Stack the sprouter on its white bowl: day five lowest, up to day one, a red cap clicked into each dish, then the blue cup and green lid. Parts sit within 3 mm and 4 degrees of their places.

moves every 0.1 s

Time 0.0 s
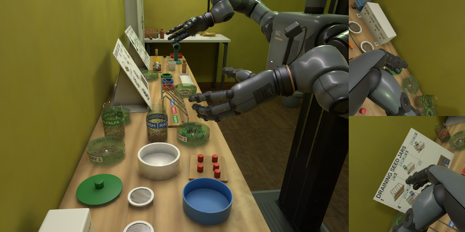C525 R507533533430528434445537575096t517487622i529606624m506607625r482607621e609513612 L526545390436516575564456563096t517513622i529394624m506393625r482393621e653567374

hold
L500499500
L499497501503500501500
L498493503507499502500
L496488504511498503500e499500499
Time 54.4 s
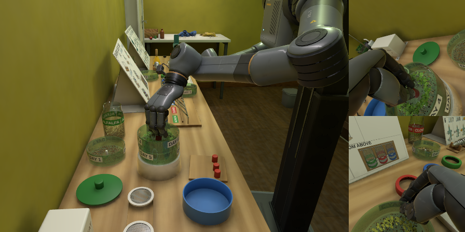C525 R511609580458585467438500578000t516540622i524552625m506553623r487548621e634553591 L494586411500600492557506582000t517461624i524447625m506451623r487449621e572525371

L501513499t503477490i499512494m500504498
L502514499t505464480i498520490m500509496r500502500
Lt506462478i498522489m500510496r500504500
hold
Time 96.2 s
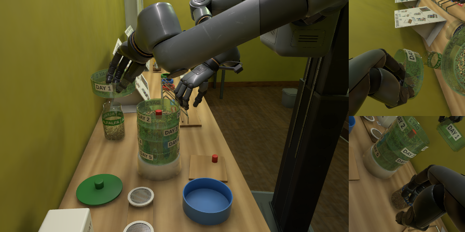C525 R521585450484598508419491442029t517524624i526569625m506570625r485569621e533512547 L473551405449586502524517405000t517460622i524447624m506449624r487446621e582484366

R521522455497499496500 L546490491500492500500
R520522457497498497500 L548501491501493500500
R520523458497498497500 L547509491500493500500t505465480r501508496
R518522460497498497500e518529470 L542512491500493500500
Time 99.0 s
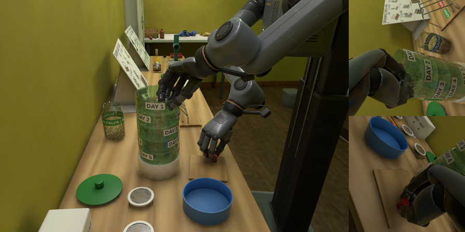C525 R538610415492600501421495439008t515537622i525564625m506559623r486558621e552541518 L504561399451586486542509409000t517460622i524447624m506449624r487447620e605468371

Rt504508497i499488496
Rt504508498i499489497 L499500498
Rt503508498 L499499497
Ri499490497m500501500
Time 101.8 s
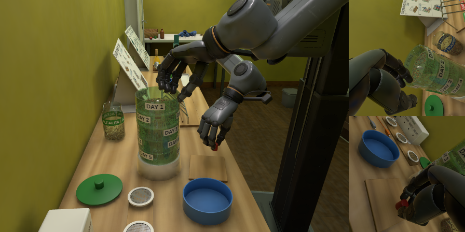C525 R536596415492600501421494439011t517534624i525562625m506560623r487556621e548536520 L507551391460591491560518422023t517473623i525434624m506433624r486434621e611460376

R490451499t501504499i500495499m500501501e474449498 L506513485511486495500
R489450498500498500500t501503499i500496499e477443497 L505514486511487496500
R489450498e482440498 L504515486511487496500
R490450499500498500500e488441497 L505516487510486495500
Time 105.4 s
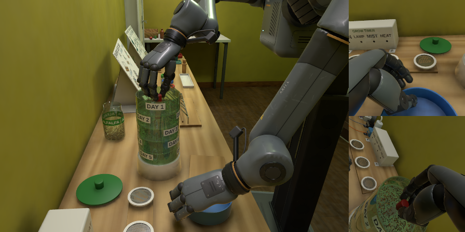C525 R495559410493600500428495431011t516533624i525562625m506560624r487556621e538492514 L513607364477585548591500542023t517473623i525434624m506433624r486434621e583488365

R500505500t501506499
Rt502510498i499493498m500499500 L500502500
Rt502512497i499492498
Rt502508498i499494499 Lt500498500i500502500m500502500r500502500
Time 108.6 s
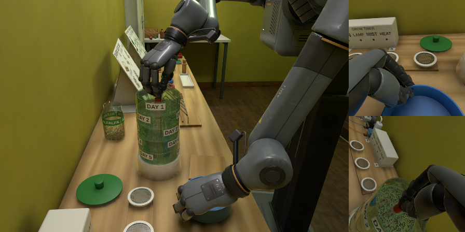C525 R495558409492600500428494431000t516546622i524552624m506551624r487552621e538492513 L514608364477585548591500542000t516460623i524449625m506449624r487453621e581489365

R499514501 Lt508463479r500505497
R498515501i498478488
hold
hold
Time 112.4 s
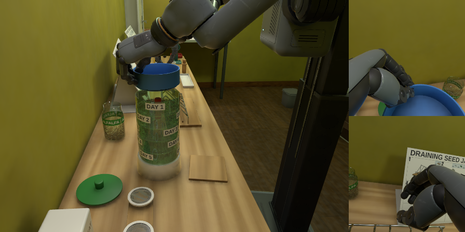C525 R494561508480591463405491528023t516527623i525566625m506566625r486567621e557497601 L480544406486585551597501526000t517460623i524449625m506449624r487454620e588461375

R500505514499504499500 L500501500
hold
hold
R500500499500500500500 Lt509464479i498526485m500510494r500503499
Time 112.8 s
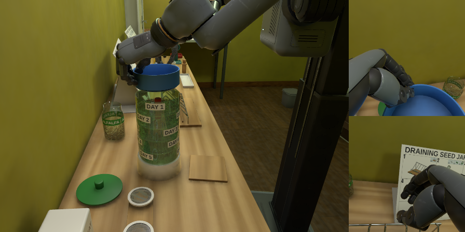C525 R494561510480591464405491531023t516527623i525566625m506566625r486567621e560497602 L480544406486585551597501526000t517460623i524449625m506449624r487454620e588461375

hold
hold
L501499501500500499500
L502498502
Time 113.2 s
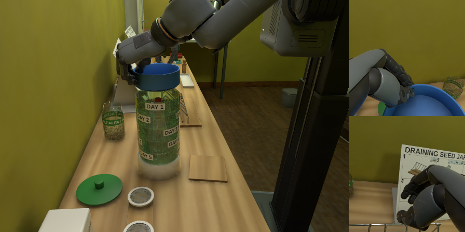C525 R494561510480591464405491531023t516527623i525566625m506566625r486567621e560497602 L480544406486585551597500526000t517460623i524449625m506449624r487454620e588461376

L502498501
hold
hold
hold
L500507496501500498500
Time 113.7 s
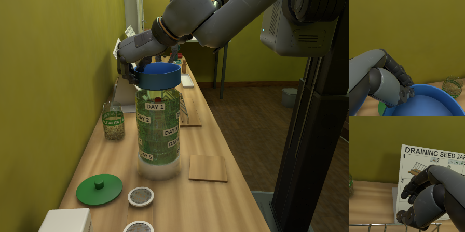C525 R494561510480591464405491531023t516527623i525566625m506566625r486567621e560497602 L480543406487585551597500526000t517460623i524449625m506449624r487454620e588460376

L499513493503500496500
L499513494
R500500500 L500509497
L500506499
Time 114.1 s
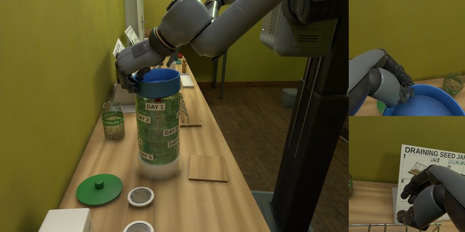C525 R494561510480591464405491531023t516527623i525566625m506566625r486567621e560497602 L480549404490584553597496526000t517460623i524449625m506449624r487454620e585463375

L499504500
L500503500499500502500
L501502500498500503500m500510495r500504498
L502501500498499504500
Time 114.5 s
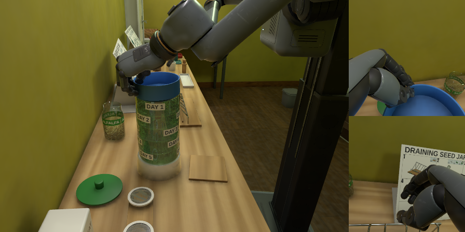C525 R494561511480591464405491531023t516527623i525566625m506566625r486567621e560497603 L480550404487584552597499526000t517460623i524449625m506449624r487454620e586466373

L503501501499500504500
hold
L501501501500500501500
hold
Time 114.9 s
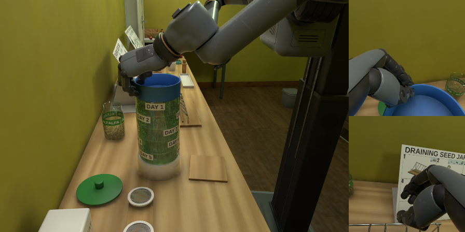C525 R494561510480591464405491531023t516527623i525566625m506566625r486567621e560497603 L480550404484584551597503526000t517460623i524449625m506449624r488454620e589469370

hold
Lt507472486i498521490m500507496r500503499
Lt502490497i499507497m500503499r500501500
Lt500501500i500499500m500499500r500499500
Lt500501500i500499500m500499500r500498500
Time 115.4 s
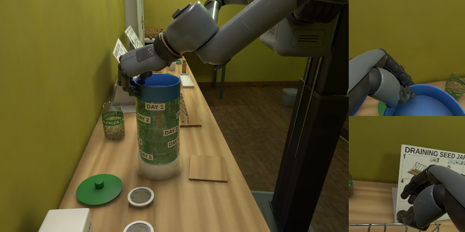C525 R494561511480591464405491531023t516527623i525566625m506566625r486567621e560497602 L480550404484584551597503526000t517462623i524447625m506448625r487453621e589469370

Lt500501500i500498500m500498500r500498500
Lt500502500i500498500m500498500r500497500
Lt500505500i501493500m500492500r499493500
Lt500509500i501491499m500491500r499486501
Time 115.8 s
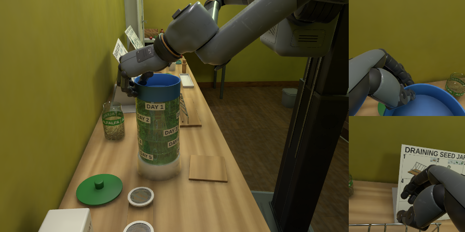C525 R494561510480591464405491531023t516527623i525566625m506566625r486567621e560497602 L480551404484584551597503526006t517465623i524443625m506443625r487448620e589469370

Lt500506500r499489500
Lt500502500i500496500r499492500
L500498501
L500488501
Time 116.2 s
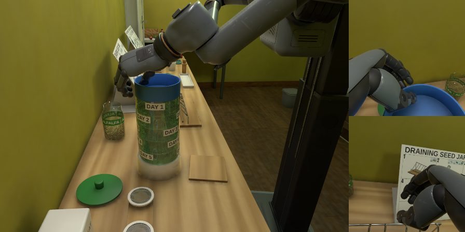C525 R494561510480591464405491531023t516527623i525566625m506566625r486567621e560497602 L480550405484584551597503526015t517469623i525437625m506438625r486438621e589469370

L500477499t500503500i500498500m500497500r500496500
L502469493498503500500t500509500i501492500m500491500r499491500
L505469484496505501500t500510500i501490500m500490500r499490500
L507480469494509502500m500492500e507486509
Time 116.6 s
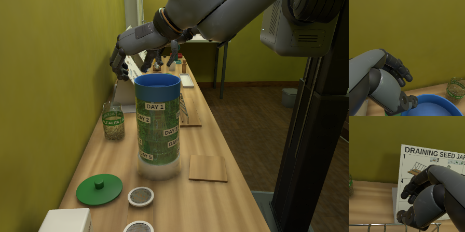C525 R494561511480591463405491531023t516527623i525566625m506566625r486567621e560497602 L482537399485586548598505521031t517477623i526429625m506429625r485429621e591458377

L507495457491513502500e502500500
L502511456489514502500
L495522464490514502500
L492524478492511501500
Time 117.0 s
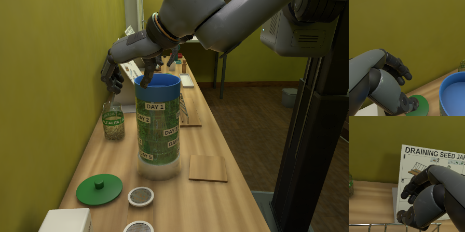C525 R494561510480591464405491531023t516527623i525566625m506566625r486567621e560497603 L482543382491592538600510499036t517479623i526427625m506427625r485427621e590463374

L491521489494508501500
L492518495495506501500
L493517494496506501500
Re499497499 L492521490495506502500e499524493
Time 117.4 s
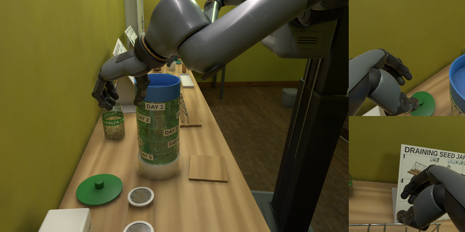C525 R494562511480591464405491531023t516527623i525566625m506566625r486567621e560498603 L478551379494595532599511488036t517479623i526427625m506427625r485427621e587476368

L487530489493507502500e460483519
L482544489491511502500
L476565498489515502500e425498539
L470574505488517502500
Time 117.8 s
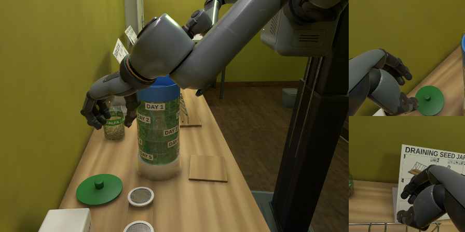C525 R495561510480591464405491531023t516527623i525566625m506566625r486567621e559496602 L473564375496597523596510473036t517479623i526427625m506427625r485427621e571472376

L468572509487517503500
Re499498500 L467558506485516505500
L473550506490517502500
R504496499 L471555504491520501500
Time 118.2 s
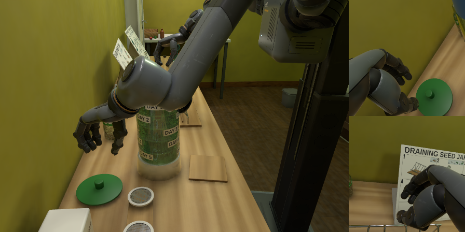C525 R494561511480591464405491531023t516527623i525566625m506566625r486567621e560496602 L466581378490599502591510460036t517479623i526427625m506427625r485427621e553477391

L468565502495522497500
L460570502497523494500
L457572502498524493500
L460569501
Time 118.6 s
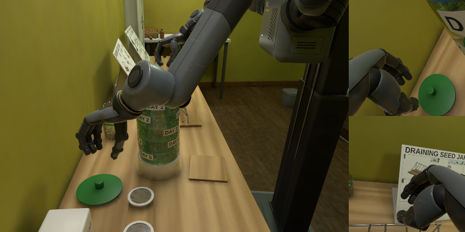C525 R494562510480591464405491531023t516527623i525566625m506566625r486567621e560497602 L465584379486599491589509456036t517479623i526427625m506427625r485427621e553477391

L462564499
R502499500 L463562498
hold
hold
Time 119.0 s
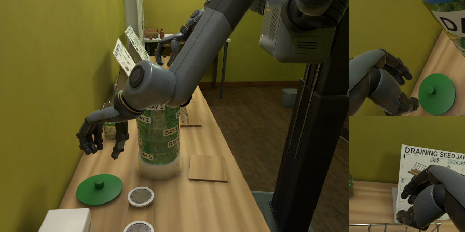C525 R494561510480591464405491531023t516527623i525566625m506566625r486567621e560497602 L465584379485598490589509456036t517479623i526427625m506427625r485427621e553477391

hold
L500500500500500500500
hold
hold
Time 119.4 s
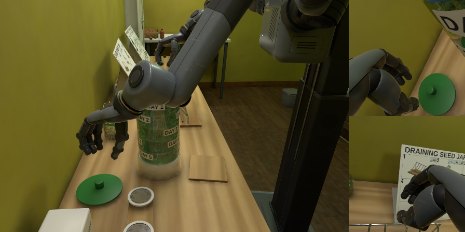C525 R494561511480591464405491531023t516527623i525566625m506566625r486567621e560497602 L465584379485598490589509456036t517479623i526427625m506427625r485427621e553477391

hold
hold
L508492491e512496489
L517483481e525491479
L525474473e534487476
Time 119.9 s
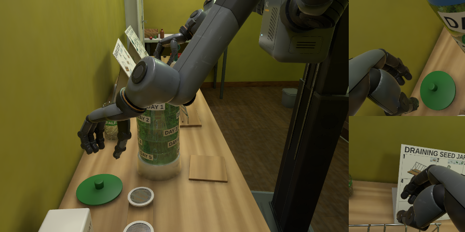C525 R494562511480591463405491531023t516527623i525566625m506566625r486567621e560496602 L468580375485598490589509456036t517479623i526427625m506427625r485427621e559475386

L529470471e537486479
L528471473e533486486
L523475478
L513485488
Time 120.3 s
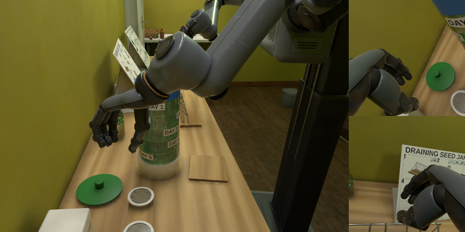C525 R494561510480591464405491531023t516527623i525566625m506566625r486567621e560497602 L480568364484598490589510456036t517479623i526427625m506427625r485427621e573468380

L505495496
hold
hold
hold
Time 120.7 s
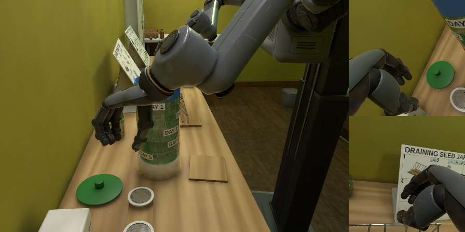C525 R494561511480591464405491531023t516527623i525566625m506566625r486567621e560497602 L481567363485598491589509456036t517479623i526427625m506427625r485427621e573467380

hold
hold
L498497501500501501500
L495494502501502502500e503502497
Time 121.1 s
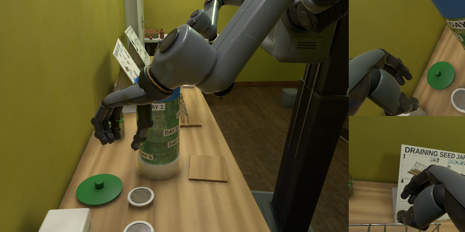C525 R494561511480591464405491531023t516527623i525566625m506566625r486567621e560497602 L480566363484598491589510455036t517479623i526427625m506427625r485427621e573467380

L493489504501503503500e506504494
L492486505501505505500e509506491
L490481506502507507500e511508489
L489478507502508507500e513511488
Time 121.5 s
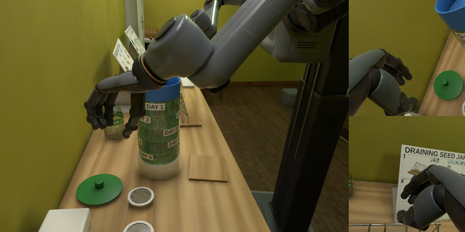C525 R494561511480591464405491531023t516527623i525566625m506566625r486567621e560496602 L476559366475597495583518448036t517479623i526427625m506427625r485427621e577469377

L489475507502508508500e515514486
L491474506502509509500e516516485
L492472505501510510500e516520485
L494474503500509509500e515524485
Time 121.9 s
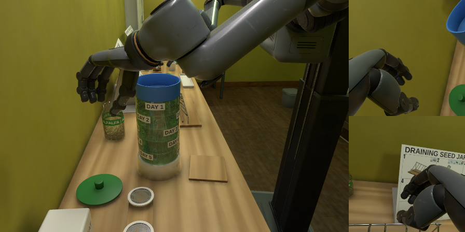C525 R494561510480591464405491531023t516527623i525566625m506566625r486567621e560497602 L471547369462592501572530437036t517479623i526427625m506427625r485427621e584476371

L496477502500509509500e514528485
L498480499499509508500e512531486
L500485496498508507500e510535488
L501492494498506506500e507538490
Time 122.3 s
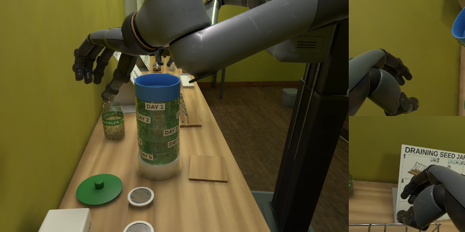C525 R494561510480591464405491531023t516527623i525566625m506566625r486567621e560496602 L469539368452587504560536428036t517479623i526427625m506427625r485427621e589490365

L501499491497504504500e505540493
L499505490497503502500e498541496
L498513489497501500500
L497520491497500498500
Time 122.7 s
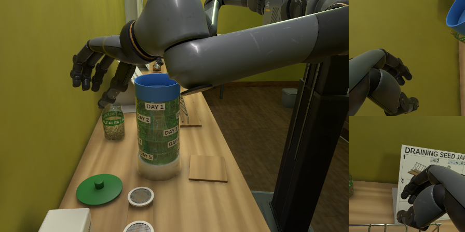C525 R494561510480591464405491531023t516527623i525566625m506566625r486567621e560496602 L469542364449586502556534425036t517479623i526427625m506427625r485427621e589505363

L496526493498498497500e488553506
L494531495499497495500e483567510
L492542495500495492500e479555515
L490542501500496490500e477538516
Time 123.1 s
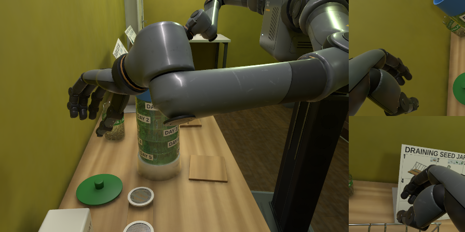C525 R494561510480591464405491531023t516527623i525566625m506566625r486567621e560496602 L466557362457590499562529427036t517479623i526427625m506427625r485427621e582526367

L490539507500497490500e478530517
L491540512500497489500e479527518
L492538515500497489500e479523519
L492537518501497489500e480520520
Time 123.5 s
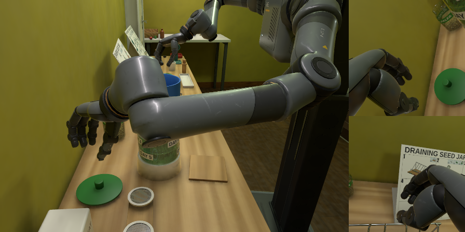C525 R494561511480591464405491531023t516527623i525566625m506566625r486567621e560496602 L462574368472596499569519430036t517479623i526427625m506427625r485427621e572538375

L492534520501497489500e481517519
L493530521501498490500e482514518
L495525520500499491500e485510516
L497521519500500492500e487508514
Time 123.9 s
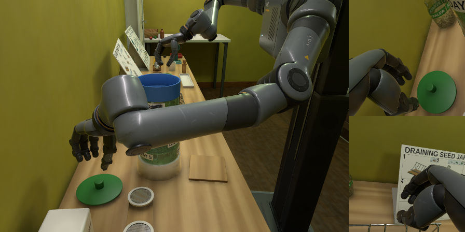C525 R494561511480591464405491531023t516527623i525566625m506566625r486567621e560496602 L460586375485599499573510432036t517479623i526427625m506427625r485427621e564544383

L497516516501500494500e490506512
L498511512500500496500e493504509
L499507507500500497500e496502506
L500503503
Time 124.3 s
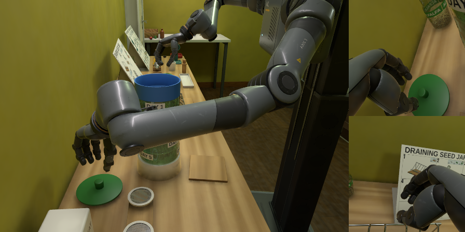C525 R494561511480591464405491531023t516527623i525566625m506566625r486567621e560496602 L459592381493600500573505432036t517479623i526427625m506427625r485427621e561546387

hold
hold
hold
hold
L497508502
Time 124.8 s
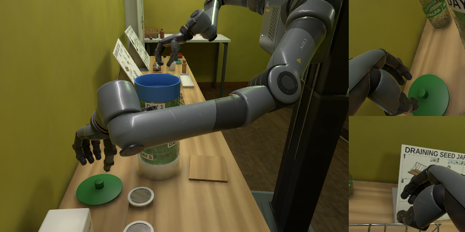C525 R494561510480591464405491531023t516527623i525566625m506566625r486567621e560496602 L459592381493600500573505432036t517479623i526427625m506427625r485427621e560546387

L495517503
L494521504
L494522504
L495522504
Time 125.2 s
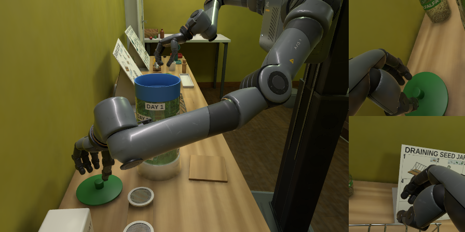C525 R494561510480591464405491531023t516527623i525566625m506566625r486567621e560496602 L457600383493600500573505432036t517479623i526427625m506427625r485427621e557547390

L497521502
L499518501
L500514500
L500507500
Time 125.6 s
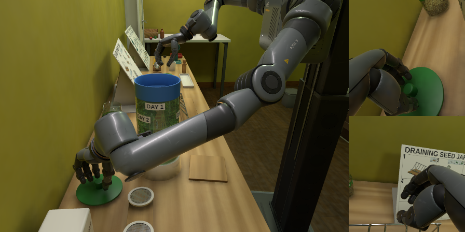C525 R494561511480591464405491531023t516527623i525566625m506566625r486567621e560496602 L456608383493600500573505432036t517479623i526427625m506427625r485427621e555547393

hold
hold
Lt500497500i500503500m500503500r500502500
Lt500492500i499509500m500509500r501508500
Lt500488500i499512500m500512500r501511500
